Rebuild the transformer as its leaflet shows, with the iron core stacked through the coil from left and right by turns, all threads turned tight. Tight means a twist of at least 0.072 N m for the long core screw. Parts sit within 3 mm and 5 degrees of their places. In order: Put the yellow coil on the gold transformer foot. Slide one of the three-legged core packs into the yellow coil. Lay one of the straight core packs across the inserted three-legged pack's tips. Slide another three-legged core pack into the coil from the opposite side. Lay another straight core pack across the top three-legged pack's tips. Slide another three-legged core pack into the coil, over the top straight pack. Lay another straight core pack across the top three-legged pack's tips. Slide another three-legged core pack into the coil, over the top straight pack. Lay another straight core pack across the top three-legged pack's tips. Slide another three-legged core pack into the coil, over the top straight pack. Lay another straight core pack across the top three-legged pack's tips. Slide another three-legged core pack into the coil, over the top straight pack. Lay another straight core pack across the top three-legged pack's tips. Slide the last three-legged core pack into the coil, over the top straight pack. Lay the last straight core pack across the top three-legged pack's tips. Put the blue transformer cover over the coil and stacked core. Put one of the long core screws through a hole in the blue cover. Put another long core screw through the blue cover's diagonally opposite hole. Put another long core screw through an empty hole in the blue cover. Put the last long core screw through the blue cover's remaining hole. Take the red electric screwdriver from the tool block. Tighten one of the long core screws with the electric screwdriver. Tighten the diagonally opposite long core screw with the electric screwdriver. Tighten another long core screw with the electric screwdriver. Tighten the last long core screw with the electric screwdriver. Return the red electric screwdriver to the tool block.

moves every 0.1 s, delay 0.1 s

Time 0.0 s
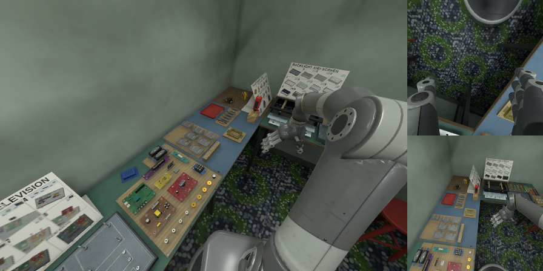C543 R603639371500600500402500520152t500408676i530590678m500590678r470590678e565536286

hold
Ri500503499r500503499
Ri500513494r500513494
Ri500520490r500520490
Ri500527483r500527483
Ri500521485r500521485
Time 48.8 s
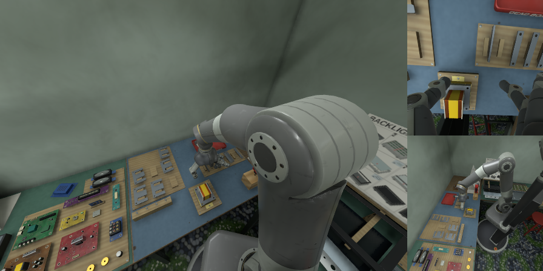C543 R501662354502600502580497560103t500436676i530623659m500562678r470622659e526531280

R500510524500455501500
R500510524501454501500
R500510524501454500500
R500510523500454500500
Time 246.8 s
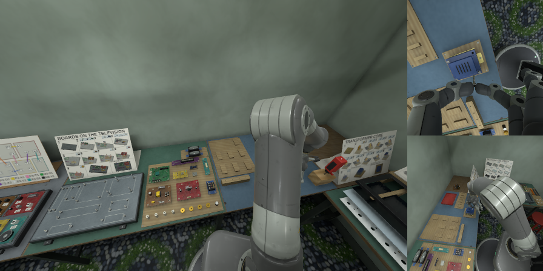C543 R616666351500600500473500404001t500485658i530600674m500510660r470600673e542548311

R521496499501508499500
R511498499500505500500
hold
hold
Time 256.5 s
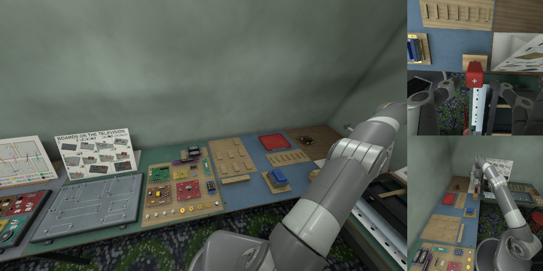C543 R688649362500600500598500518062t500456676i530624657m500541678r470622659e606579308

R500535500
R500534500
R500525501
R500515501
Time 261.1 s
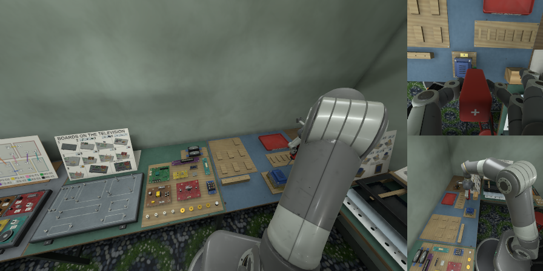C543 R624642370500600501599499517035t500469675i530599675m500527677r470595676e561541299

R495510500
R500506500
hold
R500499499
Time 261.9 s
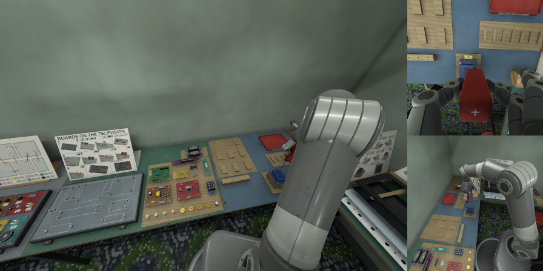C543 R621645370500600501599500517035t500469675i530599675m500527677r470595676e561541299

R499506501
R500508501499500499500
R500507500
R500505500
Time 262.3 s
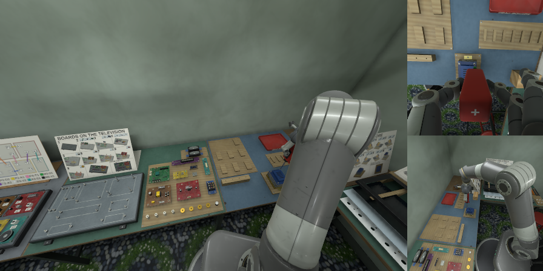C543 R621648370502600500599499517035t500469675i530599675m500527677r470595676e561542301

R500504499
R500504499
R500504500
hold
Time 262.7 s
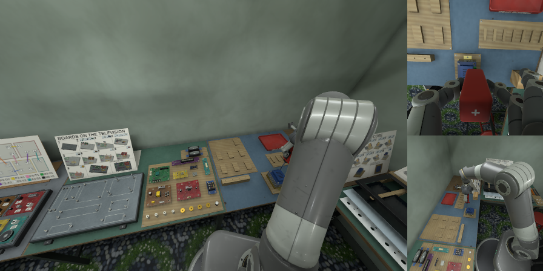C543 R621649370502600500599498517035t500469675i530599675m500527677r470595676e561542301

hold
hold
hold
hold
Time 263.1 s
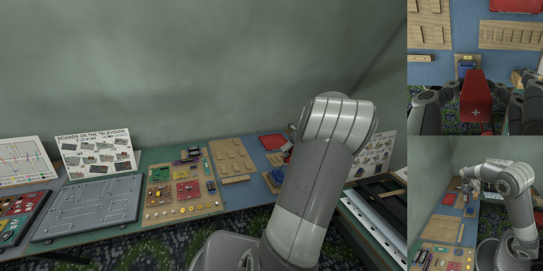C543 R621649371502600500599498517035t500469675i530599675m500527677r470595676e561542301

hold
hold
hold
hold
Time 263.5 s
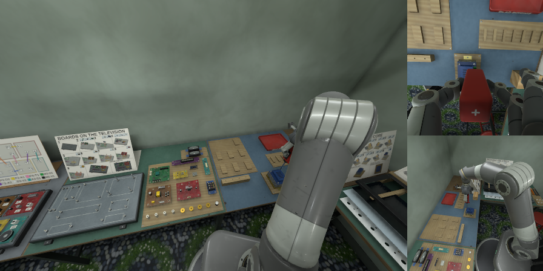C543 R621649371502600500599498517035t500469675i530599675m500527677r470595676e561542301

hold
hold
hold
R500504500
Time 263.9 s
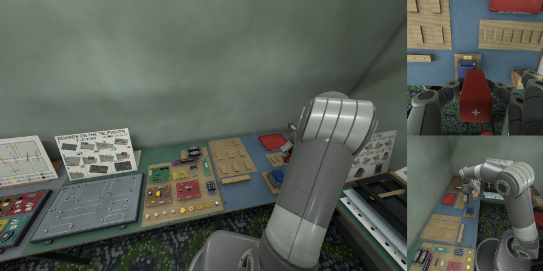C543 R621649370502600500599498517035t500469675i530599675m500527677r470595676e561542301

hold
hold
hold
hold
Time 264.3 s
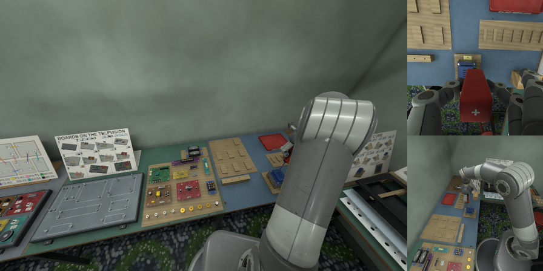C543 R621649371502600500599498517035t500469675i530599675m500527677r470595676e561543301

R500504499
hold
hold
hold
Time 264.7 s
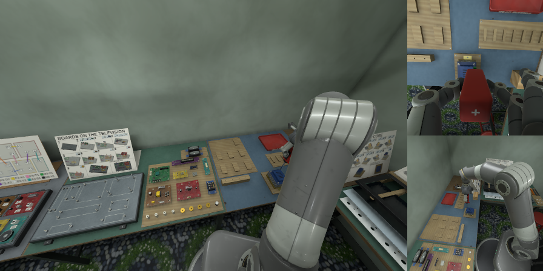C543 R621650370502600500599498517035t500469675i530599675m500527677r470595676e561543301

hold
hold
hold
hold
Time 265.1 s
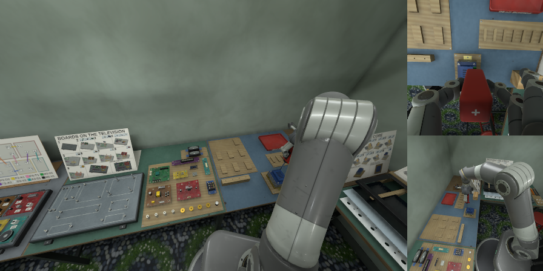C543 R621650370502600500599498517035t500469675i530599675m500527677r470595676e561543301

hold
R500504500
hold
hold
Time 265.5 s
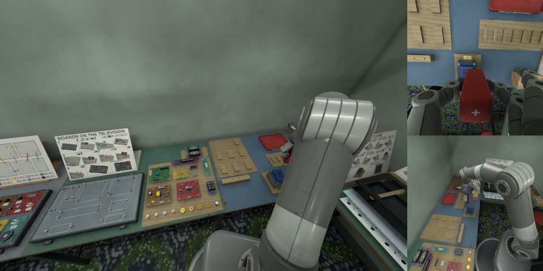C543 R621650371502600500599498517035t500469675i530599675m500527677r470595676e561543301

R500504499
hold
hold
hold
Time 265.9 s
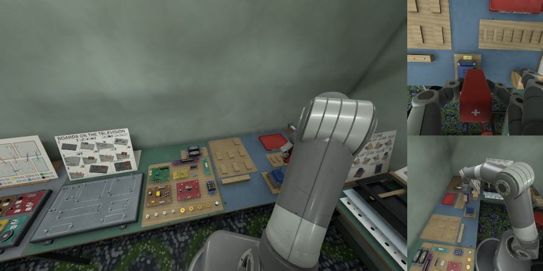C543 R621650370502600500599498517035t500469675i530599675m500527677r470595676e561543301

hold
hold
R500504500
hold
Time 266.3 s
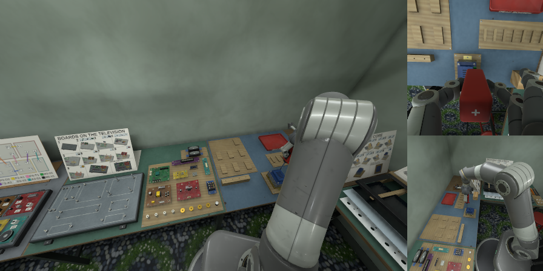C543 R621650370502600500599498517035t500469675i530599675m500527677r470595676e561543301

hold
hold
R500504499
hold
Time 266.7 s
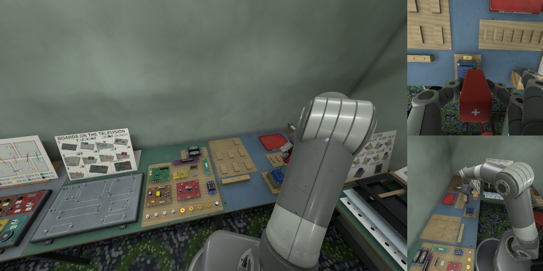C543 R621650371502600500599498517035t500469675i530599675m500527677r470595676e561543301

hold
hold
hold
hold
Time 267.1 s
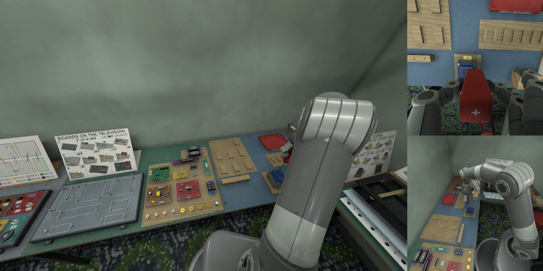C543 R621650370502600500599498517035t500469675i530599675m500527677r470595676e561543301

hold
R500504500
hold
R500504499500500500500
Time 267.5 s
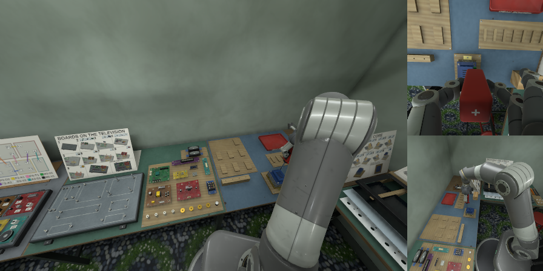C543 R621650371502600500599498517035t500469675i530599675m500527677r470595676e561543302

hold
hold
R500504500
hold
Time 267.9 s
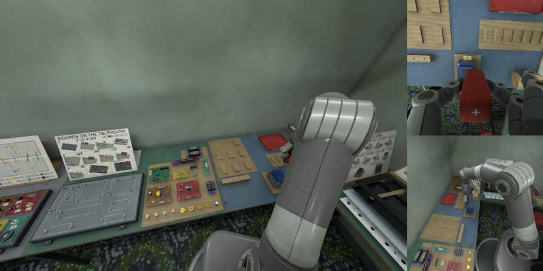C543 R621650370502600501599498517035t500469675i530599675m500527677r470595676e561543301

hold
hold
hold
hold
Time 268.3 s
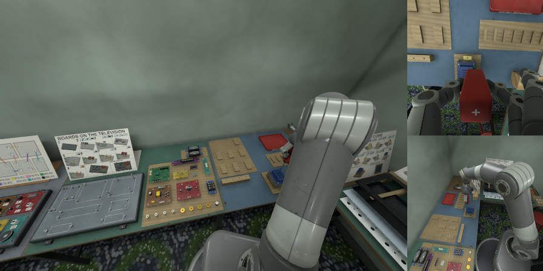C543 R621650371502600501598498518035t500469675i530599675m500528677r470595676e561543301

hold
R500502499500500500500
R500500499500499500500
R500500499499499500500
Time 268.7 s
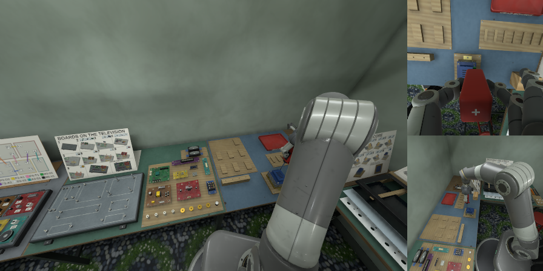C543 R621650370502600501598498521035t500469675i530599675m500528677r470595676e561542301

R500498500499498500500
R500492500500499500500
R499486498
R495484491500502500500
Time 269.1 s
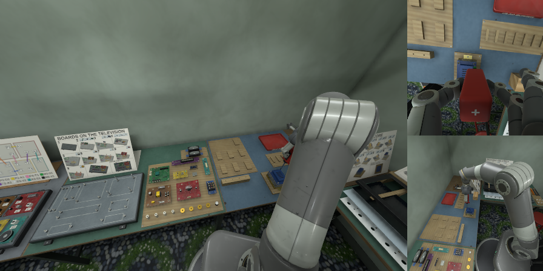C543 R621648370502600500597498523035t500469675i530599675m500527677r470595676e560542299

R490488482500502500500
R484493469500502500500
R480496460500503500500
R480498462500503500500
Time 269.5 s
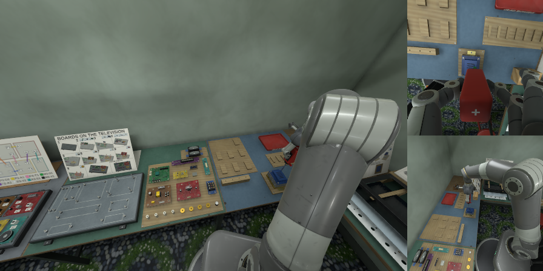C543 R616644360502600500598498520035t500469675i530599675m500527677r470595676e555534288

R484499470500502500500
R490501481499502501500
R494502489
hold
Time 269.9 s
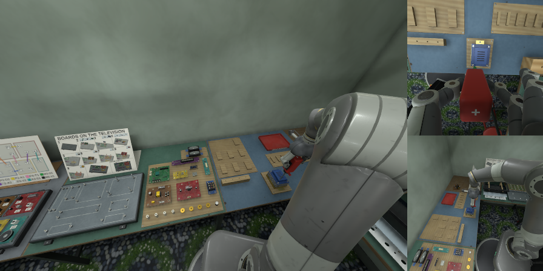C543 R610645348502600501599498516035t500469675i530599675m500527677r470595676e553531279

R499500499
R500499499
hold
R500500500
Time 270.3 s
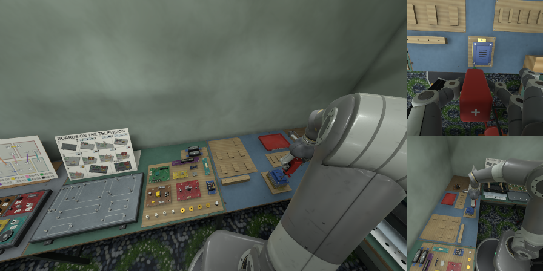C543 R609645347501600500599499516035t500469675i530599675m500527677r470595676e552531279

R500504500
R500508499500499499500
R500508499
R500507500
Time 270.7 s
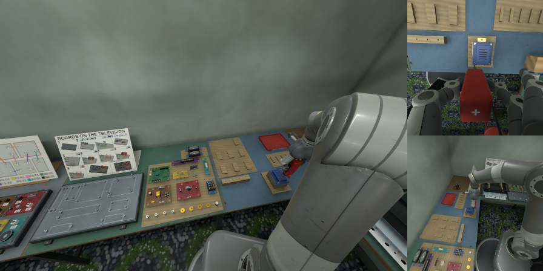C543 R609648347502600500598498517035t500469675i530599675m500527677r470595676e553531280

R500506500
R500506500
hold
hold
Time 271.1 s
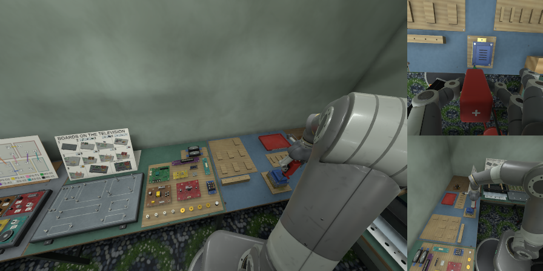C543 R609649348502600501598498517035t500469675i530599675m500528677r470595676e553531281

hold
R499505499
hold
hold
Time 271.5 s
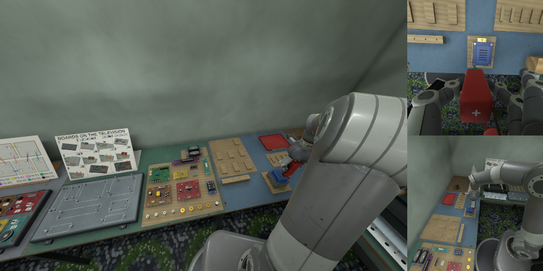C543 R609649348502600501598498517035t500469675i530599675m500528677r470595676e553531281

hold
hold
hold
hold
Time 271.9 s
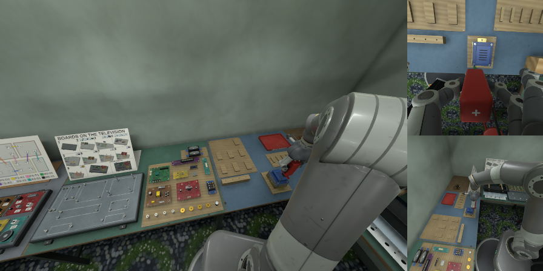C543 R609649348502600501598498517035t500469675i530599675m500528677r470595676e553531281

hold
hold
hold
hold
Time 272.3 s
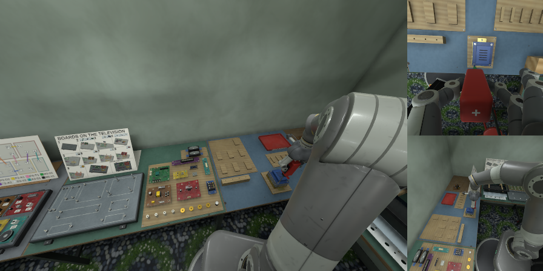C543 R609649348502600500598498517035t500469675i530599675m500528677r470595676e553531281

hold
hold
hold
R500504499
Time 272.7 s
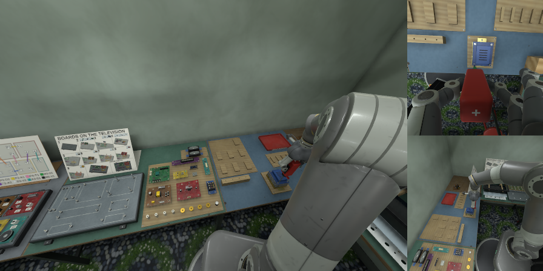C543 R609650348502600500598498517035t500469675i530599675m500528677r470595676e553531281

hold
hold
hold
hold
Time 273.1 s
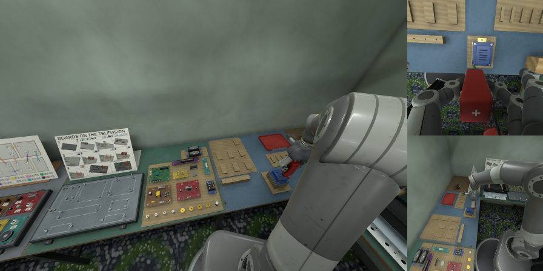C543 R609650348502600500598498517035t500469675i530599675m500528677r470595676e553531281

hold
R500504499
hold
hold
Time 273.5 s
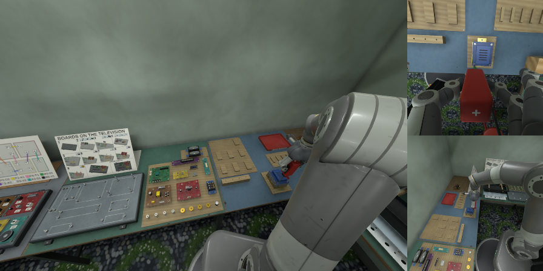C543 R609650348502600500598498517035t500469675i530599675m500528677r470595676e553531281

hold
R499505500
hold
hold
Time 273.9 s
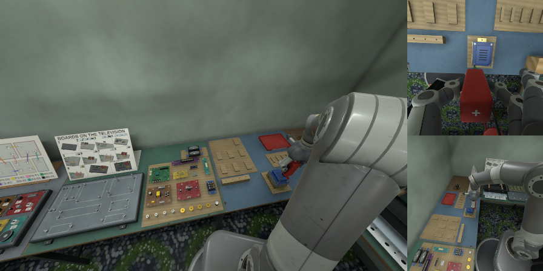C543 R609650348502600501598498517035t500469675i530599675m500528677r470595676e553531281

hold
hold
hold
R500505499
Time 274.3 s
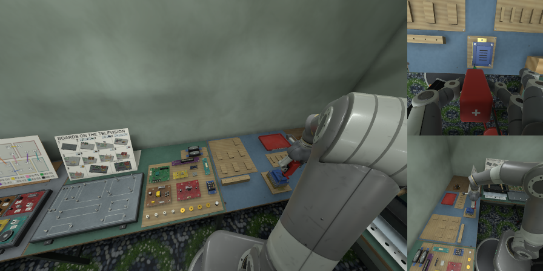C543 R609650348502600501598497517035t500469675i530599675m500528677r470595676e553531281

Rt500525492i500500499
hold
Rt500525491i500499500
Ri500497501
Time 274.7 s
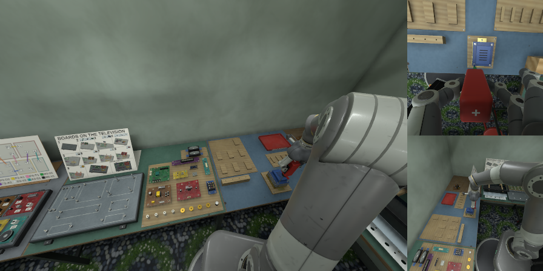C543 R609650348502600500598498517035t500469675i530598675m500527677r470595676e553531281

hold
hold
hold
hold
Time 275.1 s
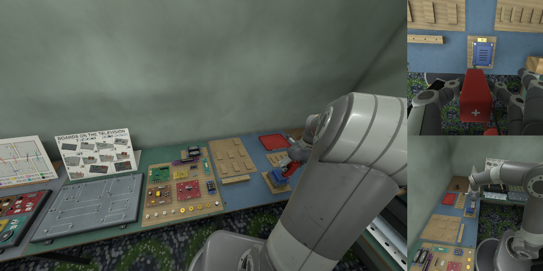C543 R609650348502600500598498517035t500469675i530595676m500527677r470595676e553531281

hold
R500504499
hold
hold
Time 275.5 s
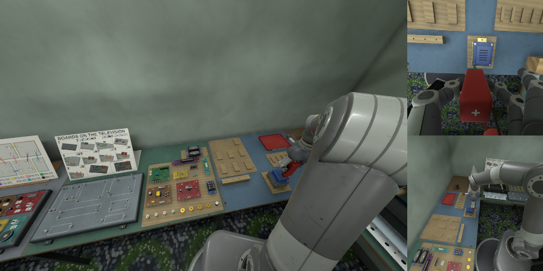C543 R609650348502600500598498517035t500469675i530595676m500527677r470595676e553531282

hold
hold
hold
R500504499
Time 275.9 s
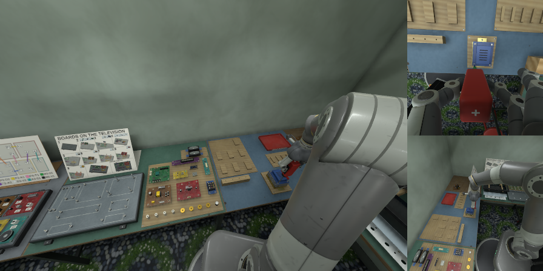C543 R609650348502600500598498517035t500469675i530595676m500527677r470595676e553531281

hold
hold
hold
R500504499
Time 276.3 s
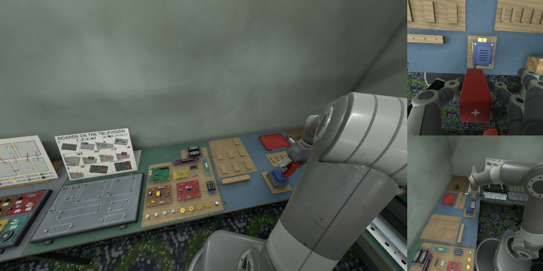C543 R609650348502600500598498518035t500469675i530595676m500527677r470595676e553531281

hold
hold
R501505499
hold
